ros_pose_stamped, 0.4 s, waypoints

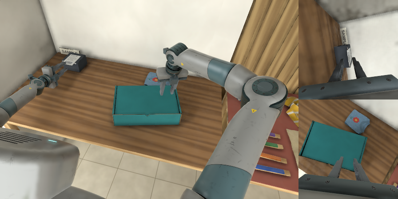R 735 -125 187, 23 10 -97, 42 -91 0, 41. L 913 560 80, 99 -1 -15, 15 1 99, 35. Base. Camera 12 -185 840, 70 14 -70, 23 -97 3
right_pose: {position: {x: 0.7353, y: -0.1246, z: 0.1868}, orientation: {x: -0.969, y: -0.212, z: -0.126, w: 0.027}}
right_gripper: {position: 0.0408}
left_pose: {position: {x: 0.9130, y: 0.5604, z: 0.0797}, orientation: {x: 0.537, y: 0.535, z: 0.457, w: 0.465}}
left_gripper: {position: 0.0349}
base: {forward: 0.0000, left: 0.0000, turn_left: 0.000}

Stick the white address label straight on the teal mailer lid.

right_pose: {position: {x: 0.7345, y: -0.1248, z: 0.1876}, orientation: {x: -0.969, y: -0.212, z: -0.126, w: 0.027}}
left_pose: {position: {x: 0.9169, y: 0.5614, z: 0.0777}, orientation: {x: 0.535, y: 0.534, z: 0.460, w: 0.466}}
base: {forward: 0.0000, left: -0.0007, turn_left: 0.000}
